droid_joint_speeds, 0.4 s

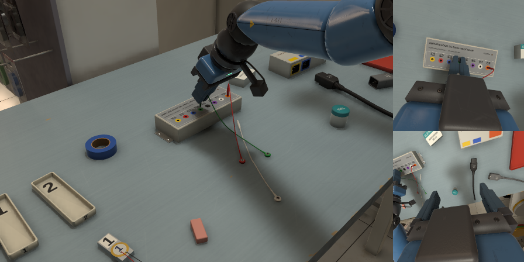R joints -10 29 85 0 -114 10, 586 -124 285, 0 0 -100, 0 -100 0, 94. L joints -8 14 62 -12 -45 21, 620 172 74, 54 7 -84, 12 -99 0, 4. Torso joints 831. Camera 21 612 486, 67 -48 -56, -58 -81 0

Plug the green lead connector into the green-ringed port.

[0.00, 0.00, 0.00, 0.00, 0.00, 0.00, 0.00, 0.00, 0.02, -0.09, -0.02, 0.07, 0.02, 1.00, 0.000]
